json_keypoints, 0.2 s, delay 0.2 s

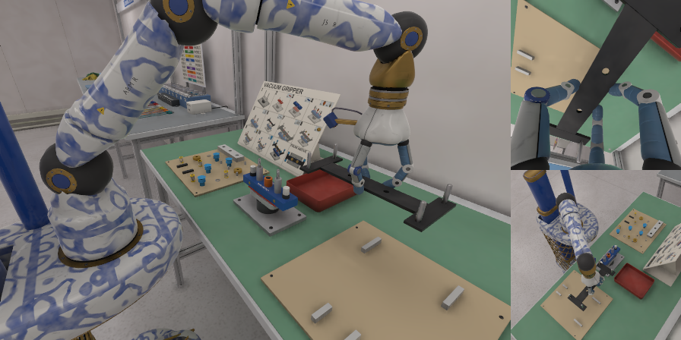R 529 -295 1019, 0 -1 -100, 100 0 0, 44, tips 0 -35 147, 22 17 145, -22 17 145. Base. Camera 92 -544 1269, 49 75 -44, 83 -56 -1
{"arm": {"points": [528.3, -293.7, 1139.2, 496.6, -294.7, 1019.1, 560.8, -294.4, 1019.3], "thumb": [0.0, -34.7, 146.8], "index": [22.1, 16.6, 144.9], "middle": [-22.5, 16.5, 145.2]}, "base": [0.0, 0.0, 0.000]}

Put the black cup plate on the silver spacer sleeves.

{"arm": {"points": [497.1, -189.3, 1147.7, 472.2, -188.9, 1027.8, 521.4, -189.1, 1027.7], "thumb": [0.0, -24.1, 144.3], "index": [19.2, 9.7, 142.9], "middle": [-19.6, 9.6, 143.2]}, "base": [0.1, 0.0, 0.000]}
